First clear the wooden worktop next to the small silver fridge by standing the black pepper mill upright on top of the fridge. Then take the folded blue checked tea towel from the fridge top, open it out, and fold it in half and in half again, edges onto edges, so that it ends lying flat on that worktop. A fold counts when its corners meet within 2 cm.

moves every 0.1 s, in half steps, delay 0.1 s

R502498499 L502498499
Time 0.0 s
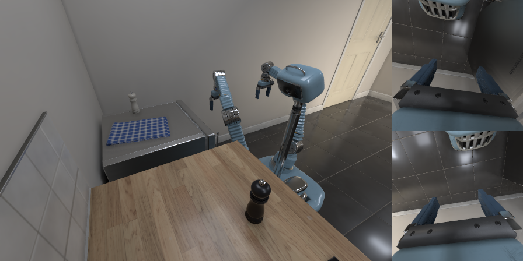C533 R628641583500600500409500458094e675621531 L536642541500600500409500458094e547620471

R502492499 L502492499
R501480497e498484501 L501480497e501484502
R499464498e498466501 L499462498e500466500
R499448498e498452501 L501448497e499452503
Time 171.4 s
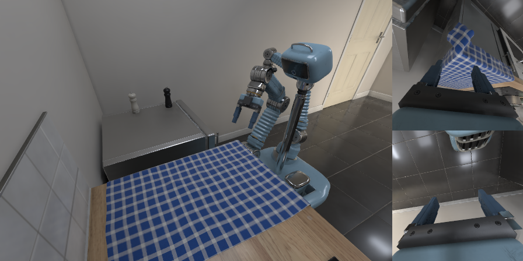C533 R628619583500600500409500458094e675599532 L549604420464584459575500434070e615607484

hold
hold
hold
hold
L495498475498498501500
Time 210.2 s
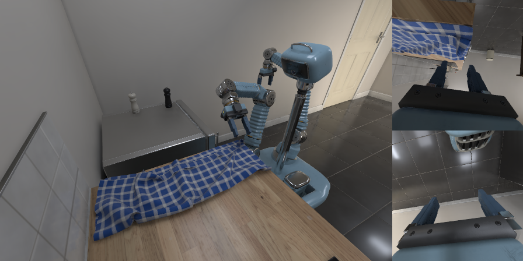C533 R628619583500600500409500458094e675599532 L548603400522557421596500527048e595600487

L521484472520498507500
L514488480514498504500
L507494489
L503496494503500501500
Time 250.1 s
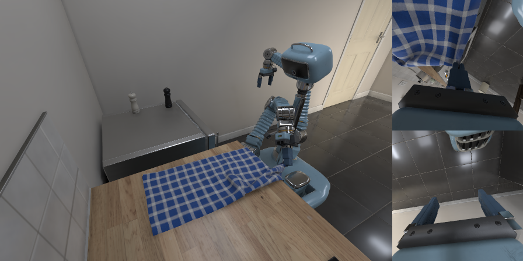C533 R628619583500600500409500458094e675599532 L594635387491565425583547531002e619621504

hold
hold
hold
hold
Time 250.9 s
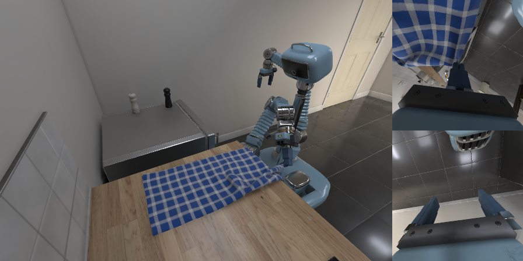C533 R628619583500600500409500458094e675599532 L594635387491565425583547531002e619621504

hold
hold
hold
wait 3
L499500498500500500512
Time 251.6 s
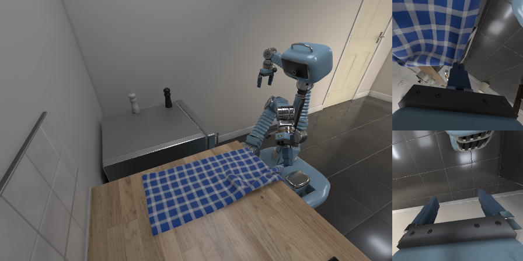C533 R628619583500600500409500458094e675599532 L594635387491565425583547531002e619621504

L495504496
L493508495500500500525
L495510499
L499504503500500500506
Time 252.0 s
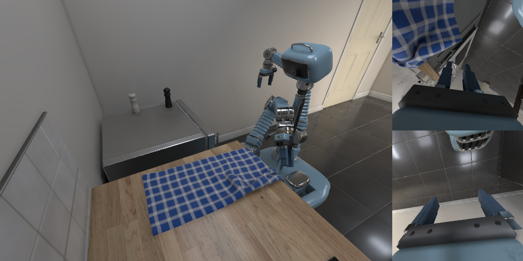C533 R628619583500600500409500458094e675599532 L594636386491565425583547531030e619621504

L502484508
L500462512501500497509
L496434516501500495500
L489414518503502494508
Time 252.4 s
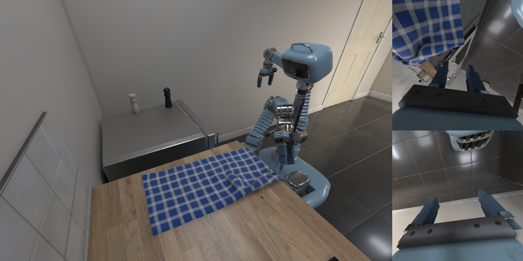C533 R628619583500600500409500458094e675599532 L594632389491565425583546531043e619622504

L471402510504504491500
L451402496506506490506
L432410482505508488500
L422420473504510486506
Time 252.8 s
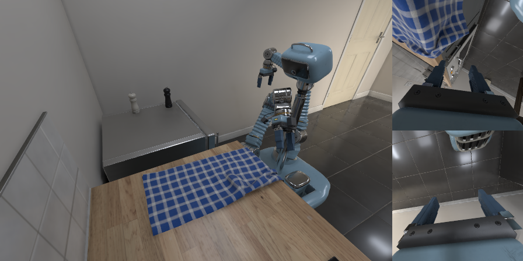C533 R628619583500600500409500458094e675599532 L587614390493568427587540530057e614615500

L411436466503514485500
L403454459503520485504
L397474453501522486500
L393488451501524486504
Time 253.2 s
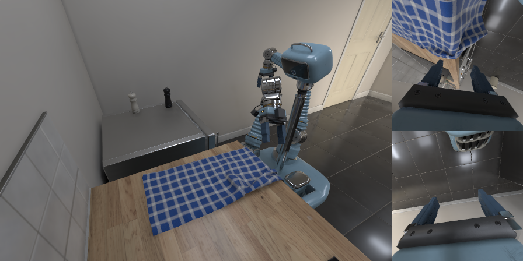C533 R628619583500600500409500458094e675599532 L570602384493570429593531521067e605604488

L392498449501526486500
L390502450501526486504
L392502449501526486500
L392500449501526486504
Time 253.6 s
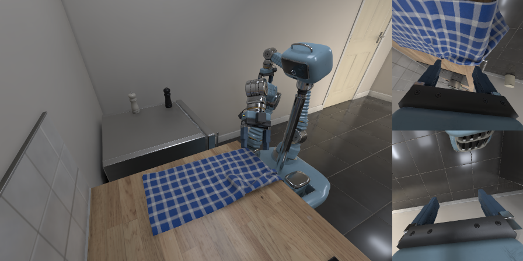C533 R628619583500600500409500458094e675599532 L549602375489572431598521506075e598597475

L393500451501526486500
L393502451501526486504
L393502451501526486500
L393500451499524487504
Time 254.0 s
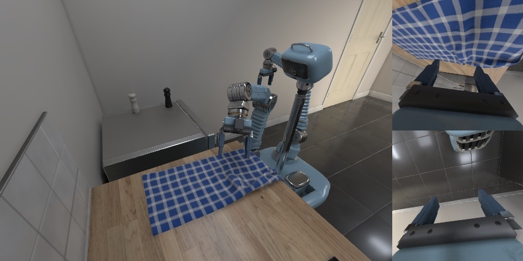C533 R628619583500600500409500458094e675599532 L528602366484574435599511489083e586593461

L400500454499524487500
L406500457500522488500
L430500467499518491500
L448500474499512494500
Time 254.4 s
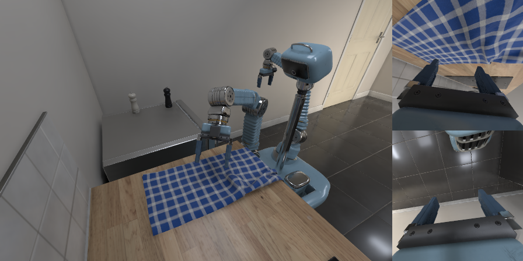C533 R628619583500600500409500458094e675599532 L509603357481576438597502474087e570593448

L466506481498512497500
L468516481499512498503
L459530477500518500500
L446542471500522500500
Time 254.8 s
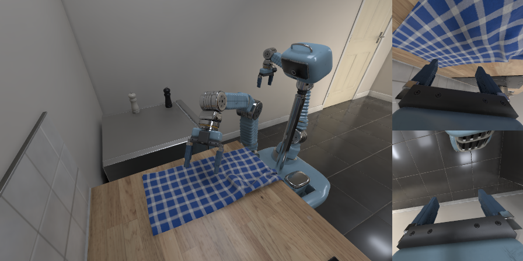C533 R628619583500600500409500458094e675599532 L501605354478576439594500466090e563594443

L441550470501524502500
L449550472500522500500
L468542481498514501500
L486532492498508501500
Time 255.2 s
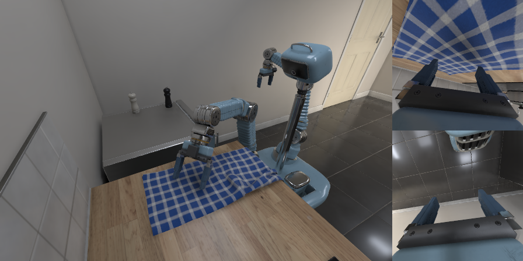C533 R628619583500600500409500458094e675599532 L491615348470577443588499452090e557596440

L499516498
L500504500
L485502495498500501500
L470502488497500502500
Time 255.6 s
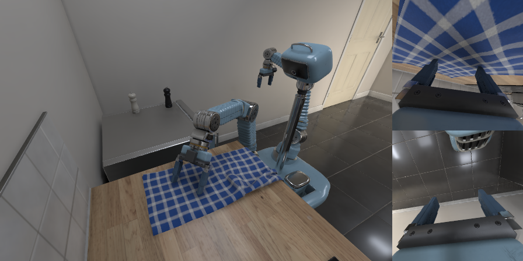C533 R628619583500600500409500458094e675599532 L490618348468576443587500451090e557596440

L452502481493500504500
L446500478491500505500
L441500479490500506500
L441500479490500506500
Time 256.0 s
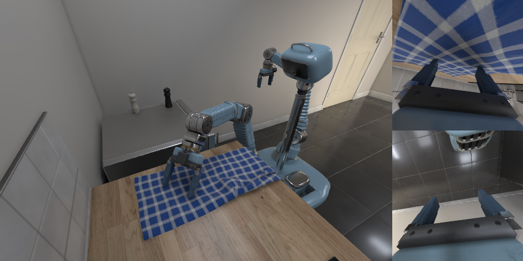C533 R628619583500600500409500458094e675599532 L481618345466572440587500451090e551598439

L440500480490500506500
L440500477490500506500
L440502477490500506500
L440500477490500506500
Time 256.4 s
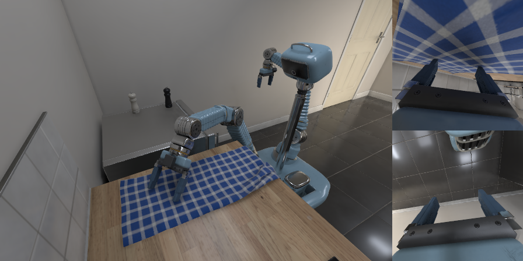C533 R628619583500600500409500458094e675599532 L470618341463566435587500451090e541602438

L441500479490500506500
L441500479491500505500
L450500481491500505500
L458500483493500504500
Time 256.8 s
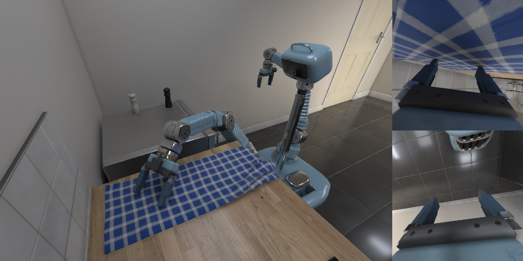C533 R628619583500600500409500458094e675599532 L459617337461561431587500451090e530607436

L475502489
L490500494
L501490502
L506478506
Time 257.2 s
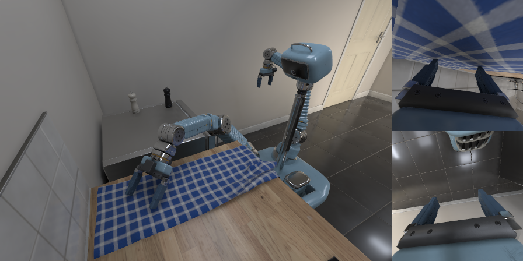C533 R628619583500600500409500458094e675599532 L455617335460558429587500451090e526611434

L510462510
L516452512
L513456511
L509468508
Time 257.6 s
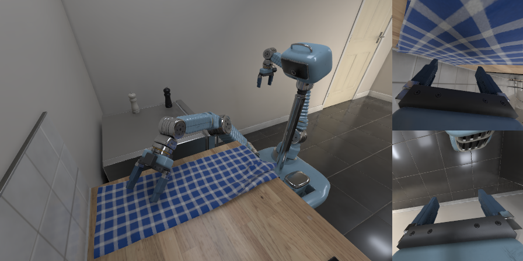C533 R628618583500600500409500458094e675599532 L456610338460559429587500451090e526611433

L505482504
hold
hold
L503496498
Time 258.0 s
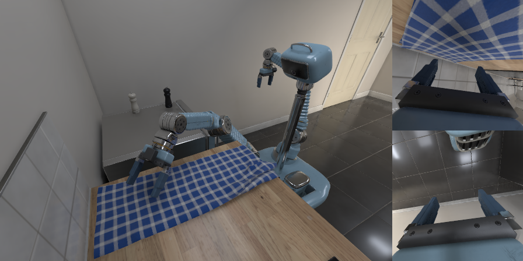C533 R628618583500600500409500458094e675599532 L457608338460559429587500451090e526611432

hold
hold
hold
hold
hold
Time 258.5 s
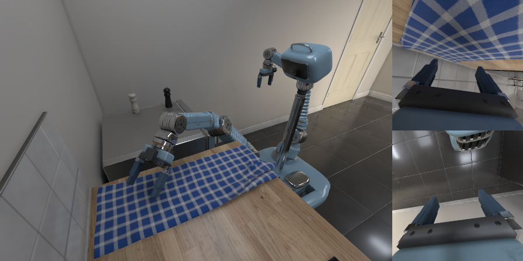C533 R628618583500600500409500458094e675599532 L457608338460559429587500451090e526611432

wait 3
L519496505502500499500
L539494512507500496500
L569488523512500493500
L588486528516500491500
L603484535518500492500
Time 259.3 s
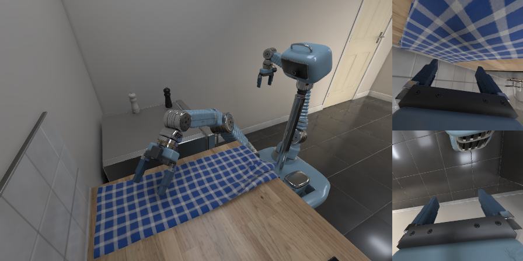C533 R628618583500600500409500458094e675599532 L463607340462562432587499451090e531608435

L608486539520498491500
L612490542517494490500
L610494543516490491500
L611496544513484495500
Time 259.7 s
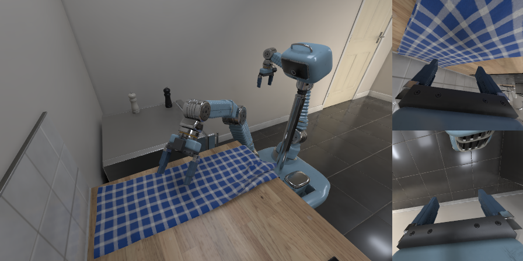C533 R628619583500600500409500458094e675599532 L483605347466572439588500452090e547599439

L610500547510480497500
L608502551505476497500e594480550
L606504552502472499500
L601506550502472499500
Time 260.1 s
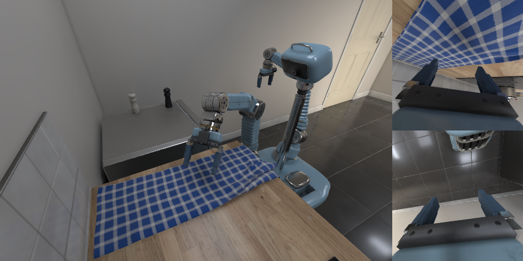C533 R628618583500600500409500458094e675599532 L504606356475576440593500462090e568594444

L593508545502474499500
L573506534502480499500
L551506524500484500500
L531514514
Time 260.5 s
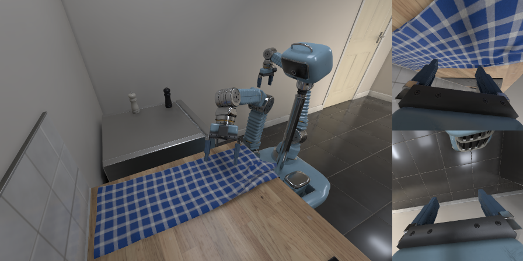C533 R628619583500600500409500458094e675599532 L521607365486576437598500478090e580593455

L522524510
L518538508
L518546508502500499500
L512544505
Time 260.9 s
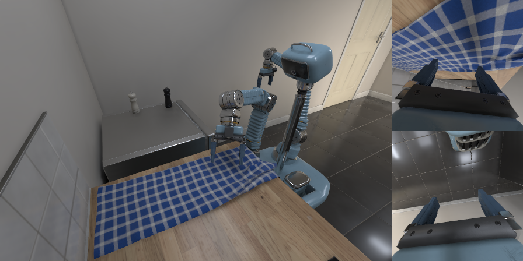C533 R628619583500600500409500458094e675599532 L526612368488576436598500482090e585593460

L505532501
L502516499
L501504497
L492504493
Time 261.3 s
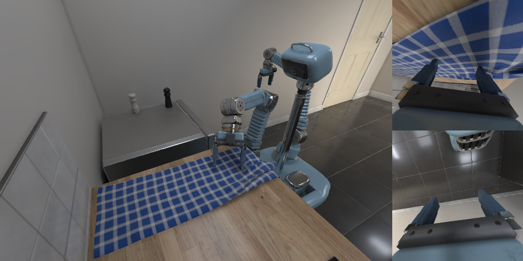C533 R628619583500600500409500458094e675599532 L528618368488576436598500482090e588594462

L482504489
L473504486
L469504483
L469504483
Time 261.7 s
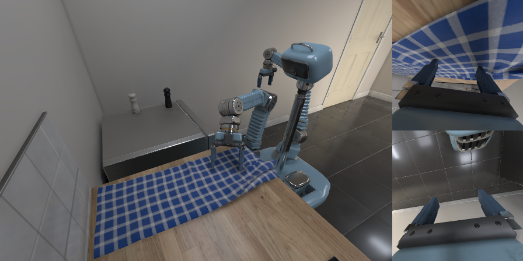C533 R628619583500600500409500458094e675599532 L525618367488576436598500482090e585593460

L473504486
hold
L493502495
L498492501
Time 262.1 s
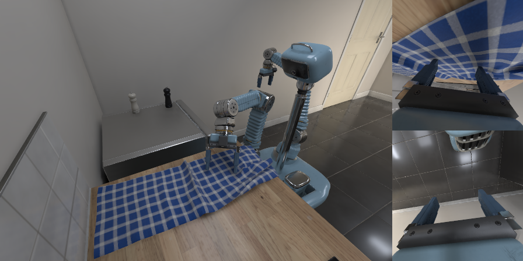C533 R628619583500600500409500458094e675599532 L521618365488576436598500482090e581593458

L503480505
L506464510
L511454512501500502497
L516458512500494504500
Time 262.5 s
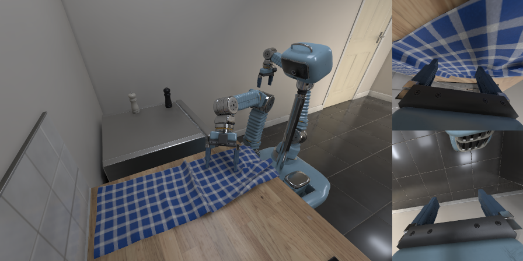C533 R628619583500600500409500458094e675599532 L521615366488576436598500482090e582593458

L524466509501488506495
L536466514500478512500
L545460518500472516494
L555458523500470521500
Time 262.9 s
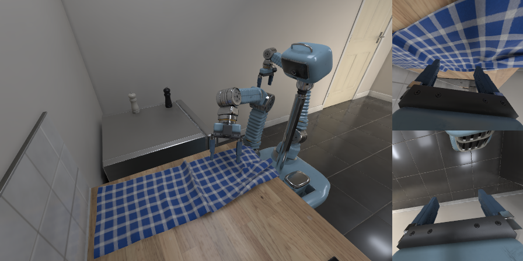C533 R628619583500600500409500458094e675599532 L525608369490576436599504489082e582593460

L561462525500472523496
L566474526495474528500
L567484528493478532500
L566494531492482535500
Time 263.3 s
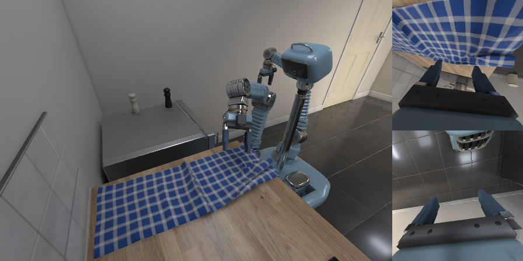C533 R628619583500600500409500458094e675599532 L536601374490574433598520508072e588594467

L566500531493484536495
L566502531492484537500
L565502529491484536497
L565502529491486536500
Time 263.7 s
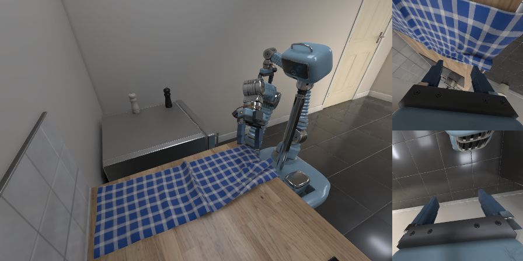C533 R628619583500600500409500458094e675599532 L549601380482566427589543517067e600599479

L567504528492486535497
L565504529492486535500
L563506528491486536497
L555518523489488537500
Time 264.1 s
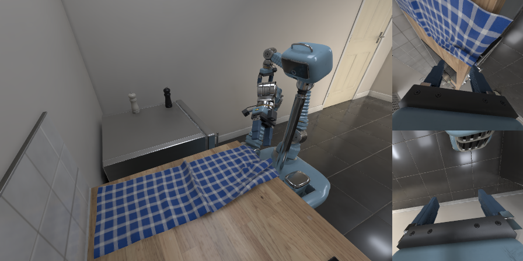C533 R628619583500600500409500458094e675599532 L562602386474556421574564521061e610608492

L545530518489490537496
L535546512489492537500
L526554508488496535497
L522558506488496535500
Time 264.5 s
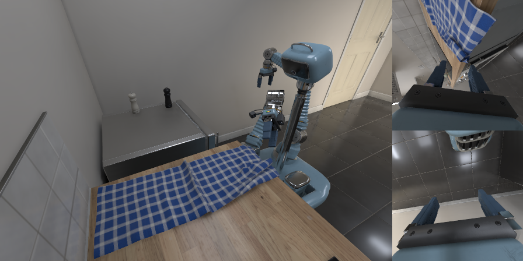C533 R628619583500600500409500458094e675599532 L571607390468542415554582520054e618620504

L518554503489498532500
L514542504490498527500
L510530501494498517500
hold
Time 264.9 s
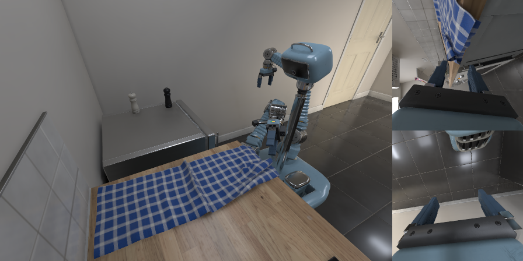C533 R628619583500600500409500458094e675599532 L575618392461526412534593513051e623634513

L501506497499500503500
hold
hold
hold
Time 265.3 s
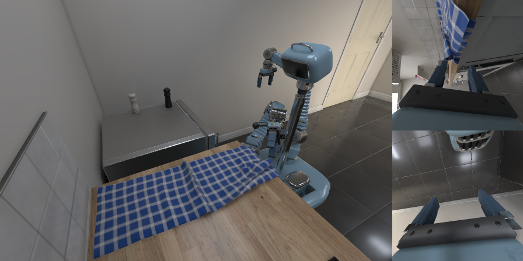C533 R628619583500600500409500458094e675599532 L575620392461524411531594512051e624635513

hold
hold
hold
L498498497
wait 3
L487502489502500496504
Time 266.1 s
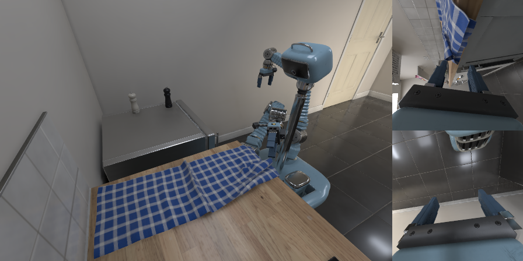C533 R628619583500600500409500458094e675599532 L575620392461525411531594512051e624634513

L471504478503500494513
L451506464505500488500
L443510457506500487515
L451520464505500488500
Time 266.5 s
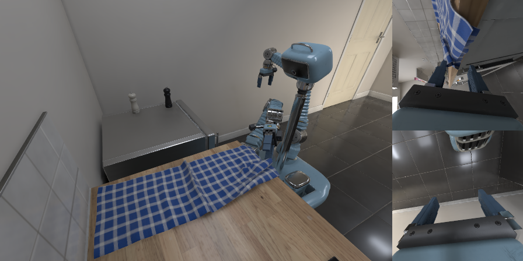C533 R628619583500600500409500458094e675599532 L567621386463530412537592515051e618624509

L467528475
L485530486501500497500
L495526491
L498516497
